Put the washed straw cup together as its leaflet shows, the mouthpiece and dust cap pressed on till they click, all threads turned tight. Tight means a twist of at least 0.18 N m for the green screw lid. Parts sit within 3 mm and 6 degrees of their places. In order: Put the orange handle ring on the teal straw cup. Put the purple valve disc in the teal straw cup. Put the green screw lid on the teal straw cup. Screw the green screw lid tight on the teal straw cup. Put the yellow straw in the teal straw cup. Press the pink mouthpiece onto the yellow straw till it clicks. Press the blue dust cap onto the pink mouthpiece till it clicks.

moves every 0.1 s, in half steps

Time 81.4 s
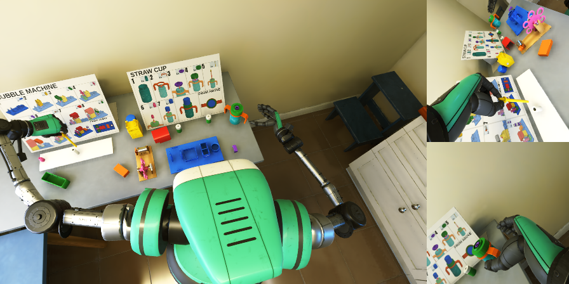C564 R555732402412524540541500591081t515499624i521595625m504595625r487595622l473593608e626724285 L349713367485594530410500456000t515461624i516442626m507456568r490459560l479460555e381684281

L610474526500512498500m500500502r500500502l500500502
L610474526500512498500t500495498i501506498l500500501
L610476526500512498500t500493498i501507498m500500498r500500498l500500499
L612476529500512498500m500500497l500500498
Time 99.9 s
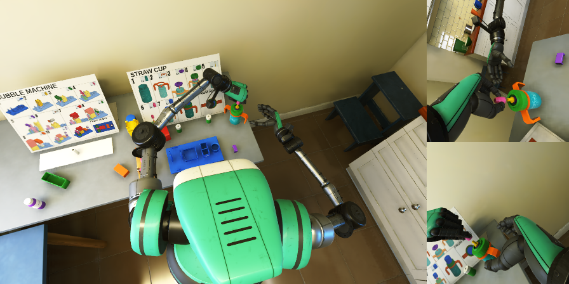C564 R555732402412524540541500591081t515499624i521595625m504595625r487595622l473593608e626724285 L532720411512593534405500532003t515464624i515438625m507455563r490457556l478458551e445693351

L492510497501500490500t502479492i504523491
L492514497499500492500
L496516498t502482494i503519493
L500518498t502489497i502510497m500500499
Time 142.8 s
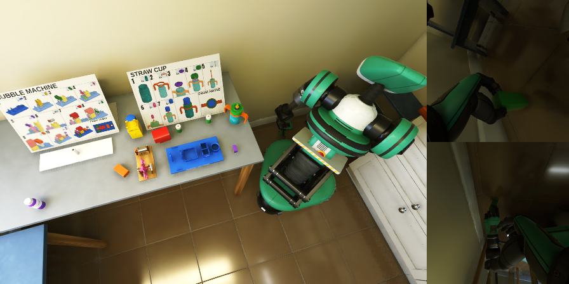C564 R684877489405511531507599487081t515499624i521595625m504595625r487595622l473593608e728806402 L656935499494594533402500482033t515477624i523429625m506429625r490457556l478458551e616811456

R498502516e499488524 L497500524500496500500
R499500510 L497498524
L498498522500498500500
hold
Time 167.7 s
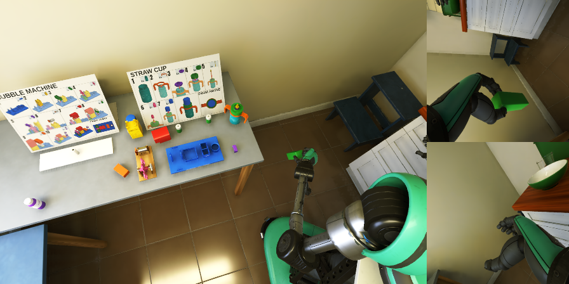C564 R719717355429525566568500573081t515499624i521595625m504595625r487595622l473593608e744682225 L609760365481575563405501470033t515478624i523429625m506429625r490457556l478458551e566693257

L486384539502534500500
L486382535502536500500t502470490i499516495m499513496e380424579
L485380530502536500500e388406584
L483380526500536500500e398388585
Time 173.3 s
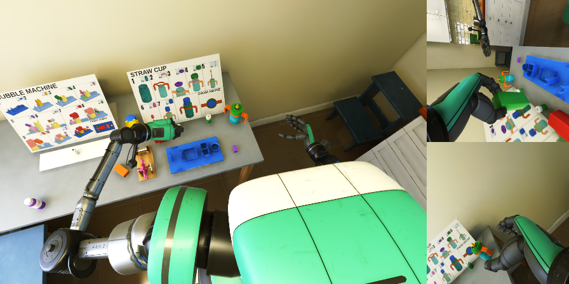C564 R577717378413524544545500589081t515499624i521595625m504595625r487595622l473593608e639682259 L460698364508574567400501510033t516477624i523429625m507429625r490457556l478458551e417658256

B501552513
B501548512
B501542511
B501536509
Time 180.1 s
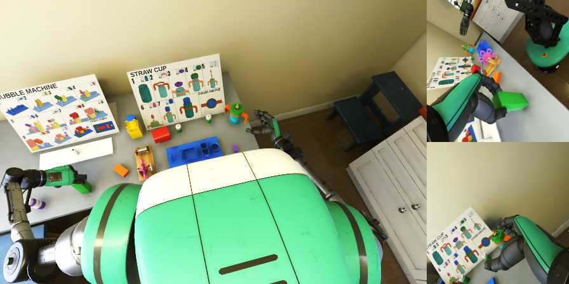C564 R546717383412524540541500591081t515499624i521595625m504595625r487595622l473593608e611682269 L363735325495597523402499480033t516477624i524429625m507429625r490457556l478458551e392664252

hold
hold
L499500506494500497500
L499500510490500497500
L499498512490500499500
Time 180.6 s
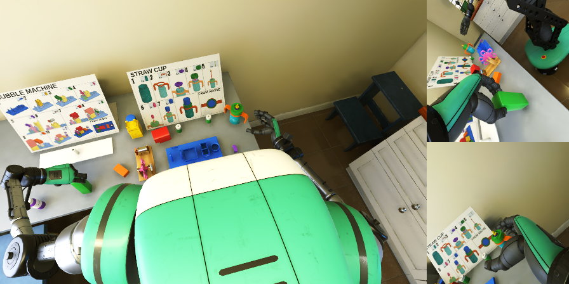C564 R546717383412524540541500591081t515499624i521595625m504595625r487595622l473593608e611682268 L363735325496598520402500480033t516477624i524429625m507429625r490457556l478458551e392663255

L499500508492500499500
L497498506494500499500
L498498504494500499500
L499500506494500499500
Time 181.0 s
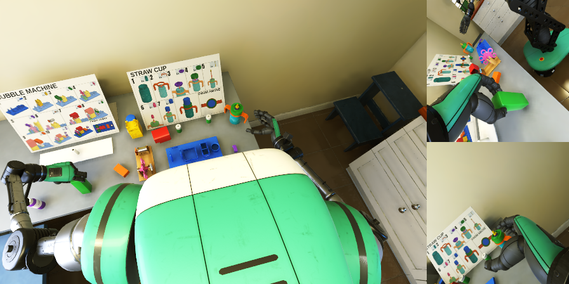C564 R546717383412524540541500591081t515499624i521595625m504595625r487595622l473593608e611682269 L363735326496599515402499480033t516477624i524429625m507429625r490457556l478458551e391662258

L499500506494500499500
L499500506494500499500
L499500506494500499500
L499500506494500499500
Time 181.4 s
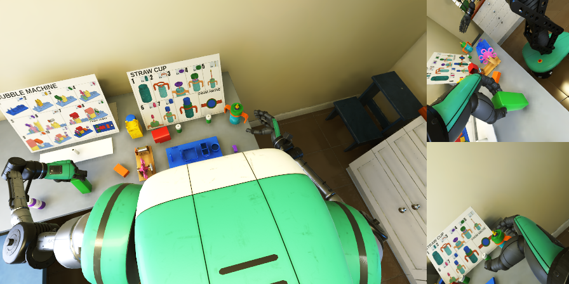C564 R546717383412524540541500591081t515499624i521595625m504595625r487595622l473593608e611682268 L362735328497599510402499480033t516477624i524429625m507429625r490457556l478458551e390662262

L499500506494500499500
hold
hold
hold
L502500504498500500500
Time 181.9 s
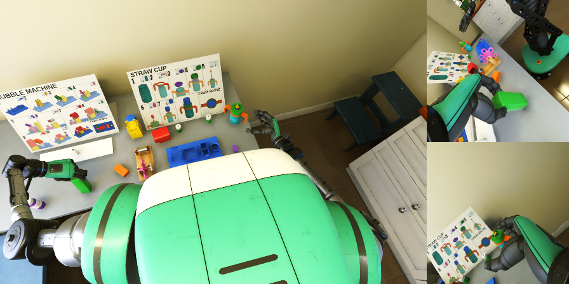C564 R546717383412524540541500591081t515499624i521595625m504595625r487595622l473593608e611682269 L362735328497600508402499480033t516477624i524429625m507429625r490457556l478458551e390661264

L501500508494500499500e494492519
L501502510492500497500
L499502510492500499500
L499502508492500499500
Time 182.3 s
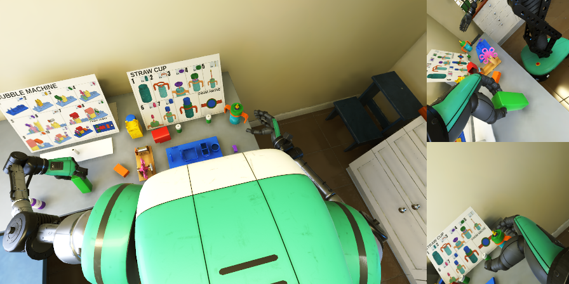C564 R546717383412524540541500591081t515499624i521595625m504595625r487595622l473593608e611683268 L362735330498600504402499480033t516478624i524429625m507429625r490457556l478458551e389660268

L499502508492500499500
L499502506492500497500
L499502508492500499500
L499502508492500499500
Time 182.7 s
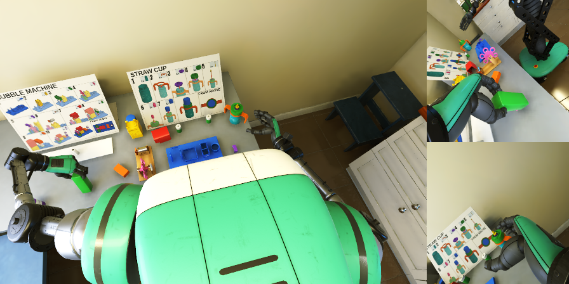C564 R546717383412524540541500591081t515499624i521595625m504595625r487595622l473593608e611682268 L362735331499600498402499480033t516478624i524429625m507430625r490457556l478458551e390661273

L499502508492500499500
L499502508492500499500
L499502508492500499500
hold
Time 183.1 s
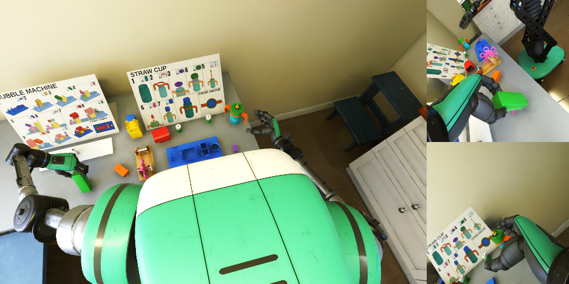C564 R546717383412524540541500591081t515499624i521595625m504595625r487595622l473593608e611682268 L362735332500600493402499480033t516478624i524429625m507429625r490457556l478458551e391661280

hold
hold
hold
L501494490508496503500
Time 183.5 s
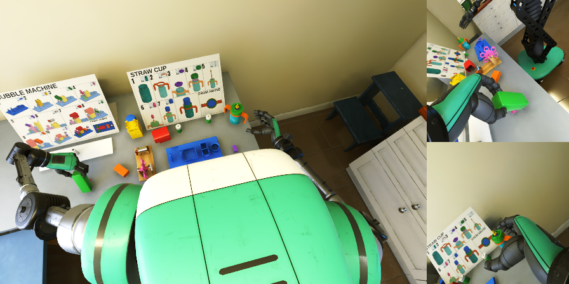C564 R546717383412524540541500591081t515499624i521595625m504595625r487595622l473593608e611682268 L362736332500600492402499479033t516477624i524429625m507429625r490457556l478458551e392661280

L502486480514492504500e485496422
L503474470520490504500e489500400
L504466466525488507500e504514390
L502462460529484509500e517522383
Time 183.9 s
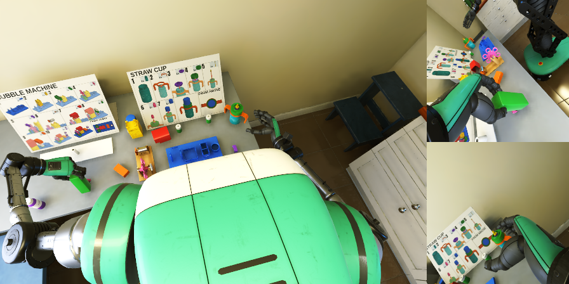C564 R546717383412524540541500591081t515499624i521595625m504595625r487595622l473593608e611682269 L363730327496600507404498473033t516477624i524429625m507429625r490457556l478458551e390661262

L496462459531480512500e529524388
L492466465531478512500e537524402
L480478480526474515500
L468494494524472517500
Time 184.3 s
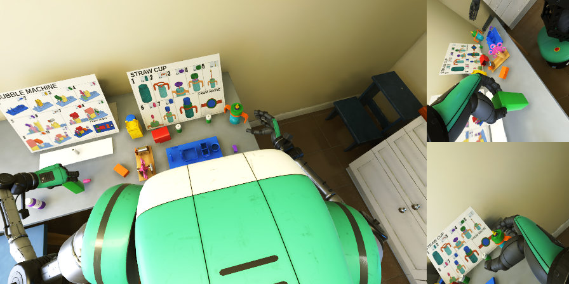C564 R546717383412524540541500591081t515499624i521595625m504595625r487595622l473593608e611682269 L360724322483595525410496456033t516477624i524429625m507429625r490457556l478458551e397666242

L459502507522470519500
L456508511520470520500
L458508513518468520500
L458508513520468520500
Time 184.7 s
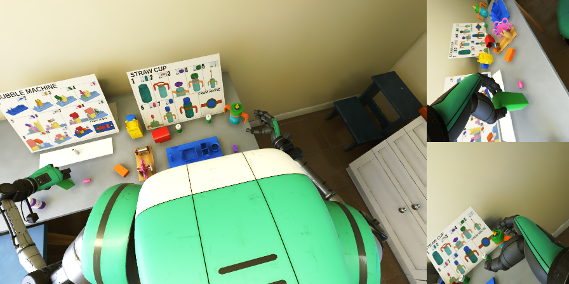C564 R546717384412524540541500591081t515499624i521595625m504595625r487595622l473593608e611682268 L350725325465588532423492437033t516477624i524429625m507429625r490457556l478458551e403671237

L458508513520470520500
L458508513520470520500
L458508515520468520500
L458510515520468520500
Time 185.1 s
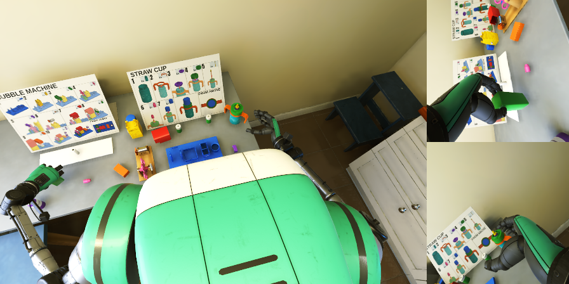C564 R546717383412524540541500591081t515499624i521595625m504595625r487595622l473593608e611682268 L340726328446577534440493421033t516477624i524429625m507429625r490457556l478458551e408676236

L458510517520470522500
L458510517518470522500
L458510517518468520500
L460512518520470520500
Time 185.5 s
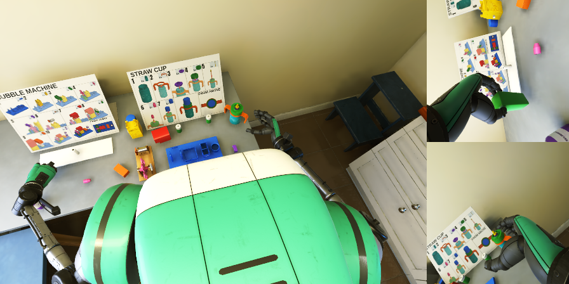C564 R546717383412524540541500591081t515499624i521595625m504595625r487595622l473593608e611682268 L330728330429565529459497409033t516477624i524429625m507429625r490457556l478458551e413682239

L468518515516476518500
L479524512511482513500
L489530507505490507500
L498534504
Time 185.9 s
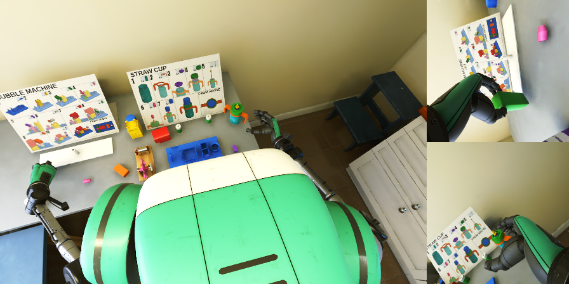C564 R546717383412524540541500591081t515499624i521595625m504595625r487595622l473593608e611682268 L325732332422557525470500405033t516477624i524429625m507429625r490457556l478458551e417686244

L500534502
L502532502
L502520500
L502508500
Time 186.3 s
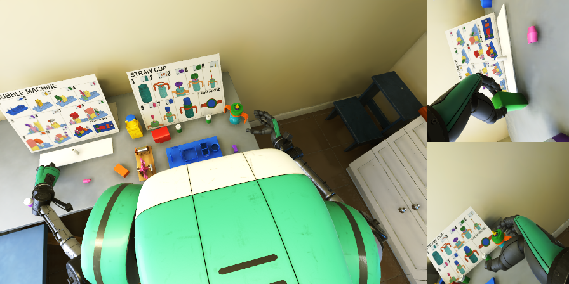C564 R546717383412524540541500591081t515499624i521595625m504595625r487595622l473593608e611682268 L325738332422557525470501405033t516477624i524429625m507429625r490457556l478458551e417688246

hold
L500500500
hold
L504502498500500498500t502477494i499512497m499510497
L513508493499500494500t502481496i499510498m499508498
L521512488497500490500t501485496i499508498m500507498
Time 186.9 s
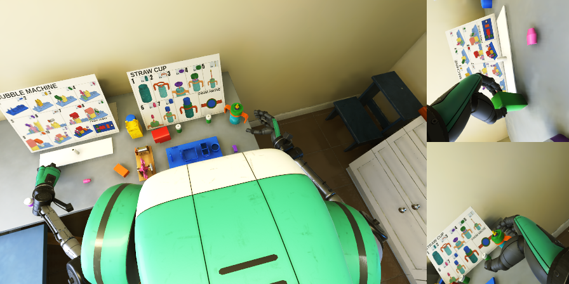C564 R546717383412524540541500591081t515499624i521595625m504595625r487595622l473593608e611682268 L327738332423558525470501405034t515478624i524429625m506429625r490457556l478458551e418688246

L523516489495500487500t501487497i499507498m500506498
L523520491495498487500t501488498i499506499m500505499
L521520492495498489500t501489498i499505499m500504499
L521522492495500487500t501490498i500504499m500503500
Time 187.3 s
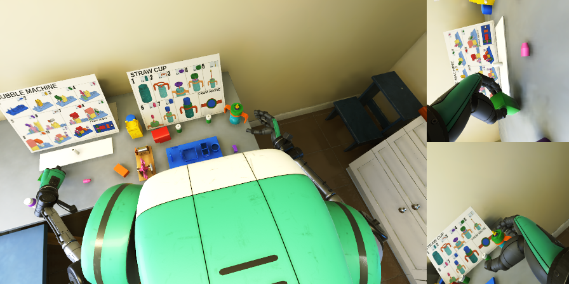C564 R546717383412524540541500591081t515499624i521595625m504595625r487595622l473593608e611682268 L332742330427565522471500404034t515479624i523429626m507429625r490457556l478458551e419688244

L519522492495500487500
L517524494495500487500t501491498
L515526496495500487500
L513526495495500487500
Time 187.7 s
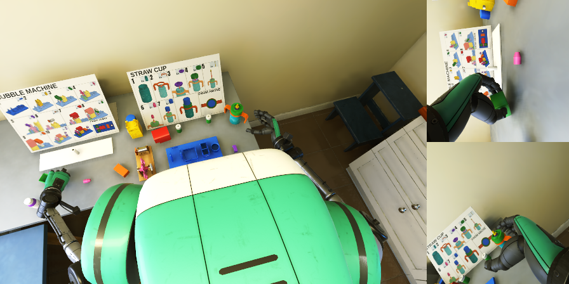C564 R546717383412524540541500591081t515499624i521595625m504595625r487595622l473593608e611682268 L335748328433572520471500404035t516478624i524429625m507429625r490457556l478458551e419688244

L513528495495500487500t500492499r500500501
L510528497497500490500l500500501
L508528499497500490500
L504524498497500490500i499504499m500503499
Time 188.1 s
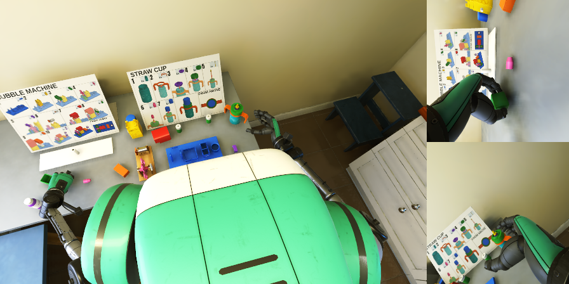C564 R546717383412524540541500591081t515499624i521595625m504595625r487595622l473593608e611682268 L337754328439577519471500404035t516479624i524429625m507429625r490457557l478458551e418688245

L502512498
hold
hold
hold
L500500500t500496500i500502500m500502500
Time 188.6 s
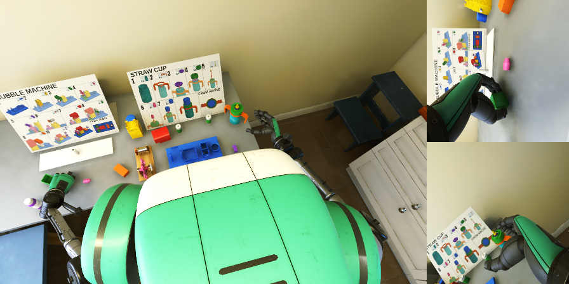C564 R546717383412524540541500591081t515499624i521595625m504595625r487595622l473593608e611682268 L338755327441579518470500404035t516479624i523429625m507429625r490457557l478458552e418688246

Lt500499500i500501500m500501500
Lt500501500i500499500m500499500
Lt500501500i500498500m500498500
Lt500502500i500497500m500497500
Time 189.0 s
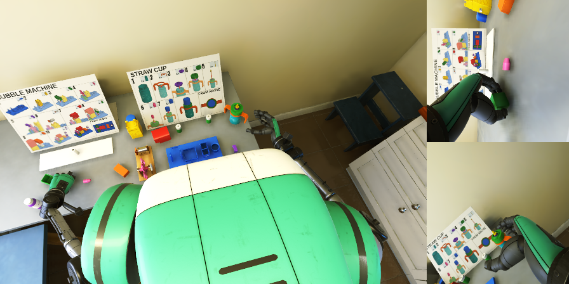C564 R546717383412524540541500591081t515499624i521595625m504595625r487595622l473593608e611682268 L338755327441579518470500404038t516481625i523428625m507428625r490457557l478458552e418688246

Lt500503500i500497500m500497500
Lt500507500i500492500m500492500r500502502l500500501
Lt500507500m500492500r500501503l501503503
Li500494500r500503504l501502503
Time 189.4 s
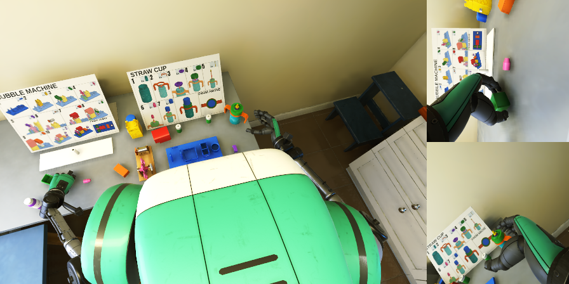C564 R546717383412524540541500591081t515499624i521595625m504595625r487595622l473593608e611682268 L338755327441579518471500404051t515486625i523420625m507420625r490458558l478459553e418688246

Lr500501506l501503504
hold
Lr500500504l501501503
L502492498
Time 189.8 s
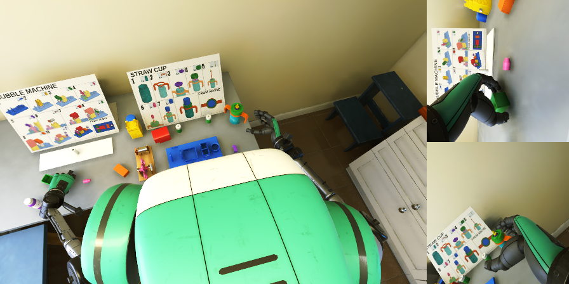C564 R546717383412524540541500591081t515499624i521595625m504595625r487595622l473593608e611682268 L338755327441579518470500404056t515489625i523418625m507418625r490460564l479462557e418688246

L504474498r500500502
L510458497l500499501
L516448498
L526440501
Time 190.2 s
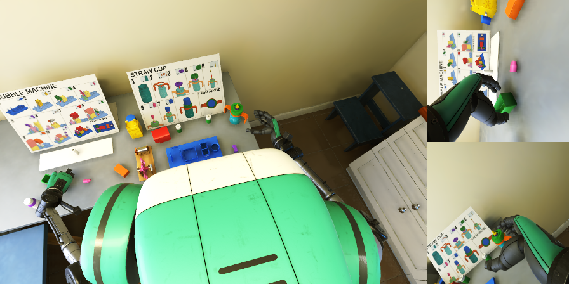C564 R546717383412524540541500591081t515499624i521595625m504595625r487595622l473593608e611682268 L340748327441579518470500404056t515489625i523418625m507418625r490460566l479461559e418686241

L537424508l500500501
L547410511
L553404514
L551410512
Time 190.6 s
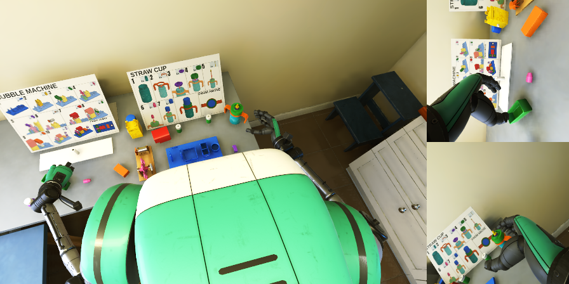C564 R546717383412524540541500591081t515499624i521595625m504595625r487595622l473593608e611682268 L349732329441579518470500405056t515489625i523418625m507418625r490460566l479461559e421685233

L541426509
L527450507500500500500
L512476503
hold
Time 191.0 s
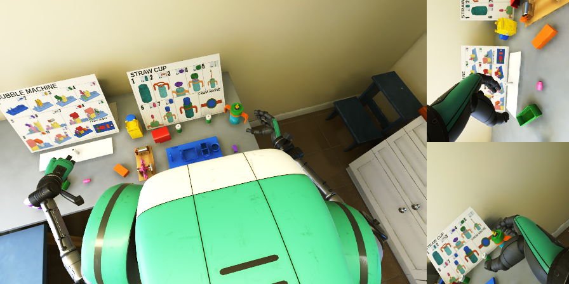C564 R546717383412524540541500591081t515499624i521595625m504595625r487595622l473593608e611682268 L356721330441579518470499405056t515489625i523418625m507418625r490460566l479461559e423684231

hold
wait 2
Li500499500
Lt500505500i499493501m499509497
Lt500513501i496485501m498526483
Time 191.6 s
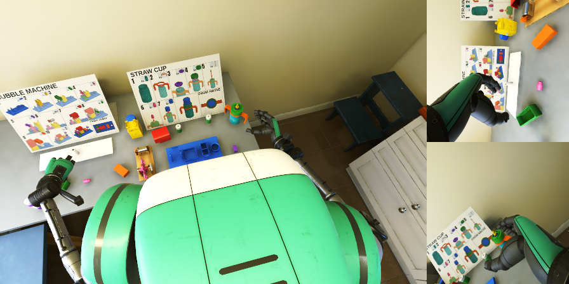C564 R546717383412524540541500591081t515499624i521595625m504595625r487595622l473593608e611682268 L356721330441579518470499405057t515490625i523416626m507420625r490460566l479461559e423684231

Lt499520499i494483500m499534464
Lt500518498i494484497m500528455
Li495491497
hold
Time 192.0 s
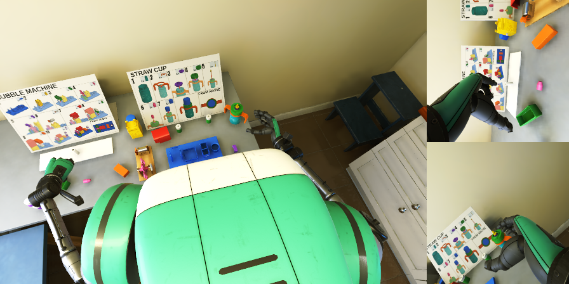C564 R546717383412524540541500591081t515499624i521595625m504595625r487595622l473593608e611682268 L356721330441579518470499405068t515510624i516398625m506456579r490460566l479461559e423684231

Lm501501495
hold
L502500500
L504502502498498500500
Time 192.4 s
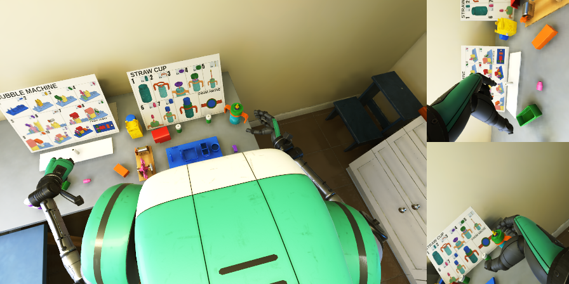C564 R546717383412524540541500591081t515499624i521595625m504595625r487595622l473593608e611682268 L356721330441579518470499405069t515512623i515398625m507457574r490460566l479461559e423684231

L506506503496496498500
L509512505492494495500e486494502
L513518508487490494500e474484501
L515522508484488496500e466480502
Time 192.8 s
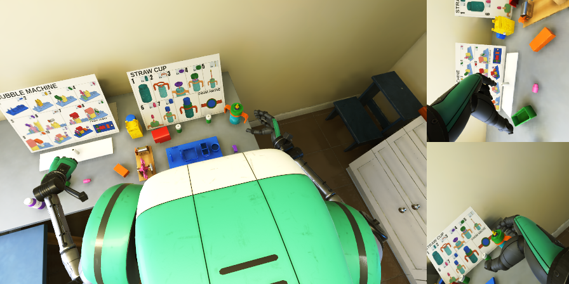C564 R546717383412524540541500591081t515499624i521595625m504595625r487595622l473593608e611683268 L358724331443582509476494403069t515512623i515398625m507457574r490460566l479461559e420683231

L515522508482484496500e463478506
L516526504482480498500e459476507
L516524504483476504500e457472509
L514524502487474509500e457468509
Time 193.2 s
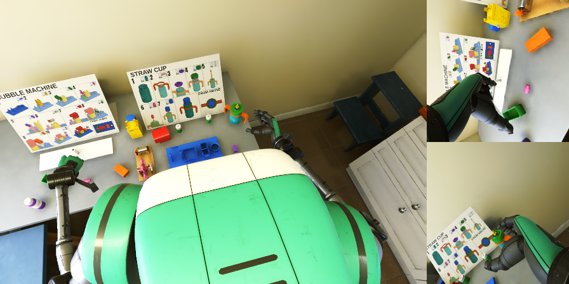C564 R546717383412524540541500591081t515499624i521595625m504595625r487595622l473593608e611683268 L361729331442581491490482402069t515512623i515398625m507457574r490460566l479461559e413678233

L512520501491472511500e454466513
L510516501496472514500e456464515
L508514501502474518500e458464515
L508508503508478519500e460464516
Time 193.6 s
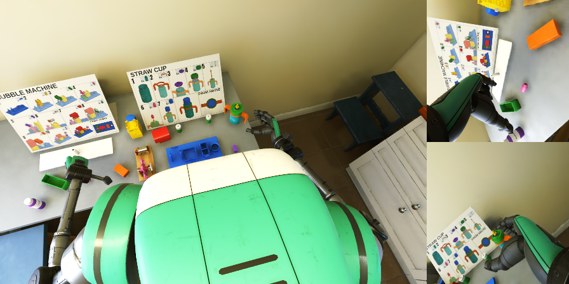C564 R546717383412524540541500591081t515499624i521595625m504595625r487595622l473593608e611682268 L363732331437574478511480403069t515512623i515398625m507457574r490460566l479461559e404671236

L508506505512482519500e464466518
L509504505514486518500e470470519
L509500507516490516500e474472517
L508500505517494514500e478476514
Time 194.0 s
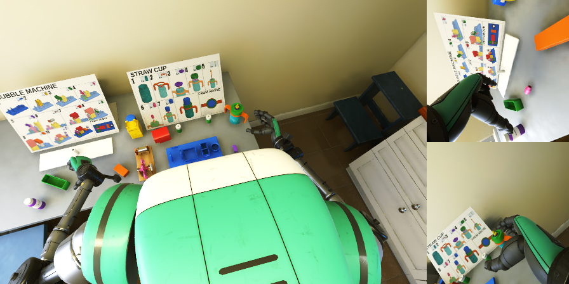C564 R546717383412524540541500591081t515499624i521595625m504595625r487595622l473593608e611682269 L364733332430569479521492403069t515512623i515398625m507457574r490460566l479461559e397665239

L508500505515498510500e483480512
L506500505511500507500e487486509
L504498502
hold
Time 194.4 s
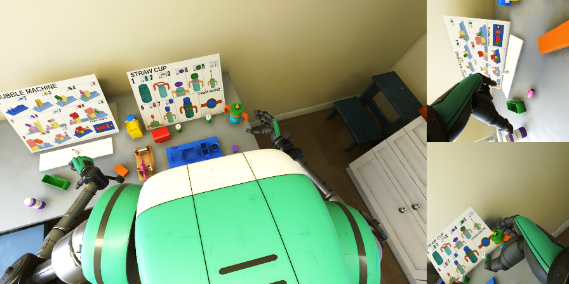C564 R546717383412524540541500591081t515499624i521595625m504595625r487595622l473593608e611683268 L365733333427567483522500402069t515512623i515398625m507457574r490460566l479461559e395662241

L500498502502498500500
L500500500
L500500500500500500500
hold
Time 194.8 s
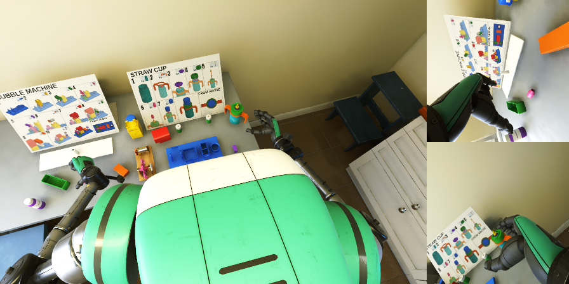C564 R546717383412524540541500591081t515499624i521595625m504595625r487595622l473593608e611683268 L365733333427567483523500403069t515512623i515398625m507457574r490460566l479461559e395662241

L500506500t500496501i500505501
L502522500t500490501i500511500
L504534500t500487501i500511500e505514513
L504540500t500487500e504516515
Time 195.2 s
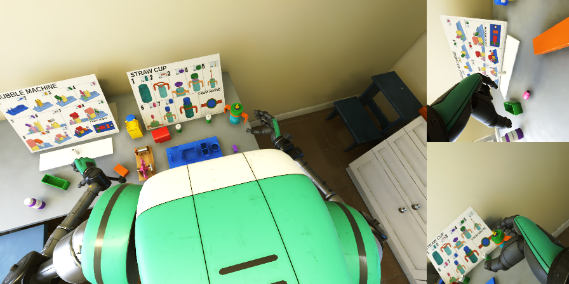C564 R546717383412524540541500591081t515499624i521595625m504595625r487595622l473593608e611683268 L365738333427567483523500403052t515501625i515410626m507457574r490460566l479461559e395664242

L502540500t500489500i500507499
L504542500500498498500t500488500i500511500
L504538500t500487500i500513500
L504536500t500489500i500512500
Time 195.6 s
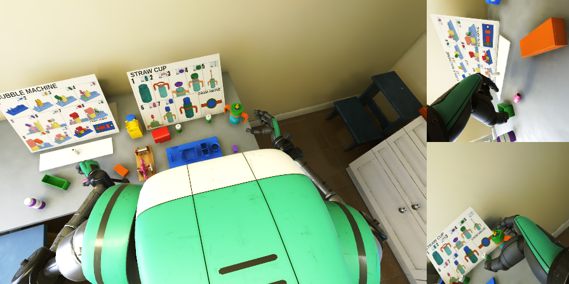C564 R546717383412524540541500591081t515499624i521595625m504595625r487595622l473593608e611683268 L366746333428567482524500403032t515486624i515422625m507457574r490460566l479461559e397669245

L502530498t500490500i500505500
Lt500493500i500505500
L502504500t500498500i500504500
Lt500501500i500501500
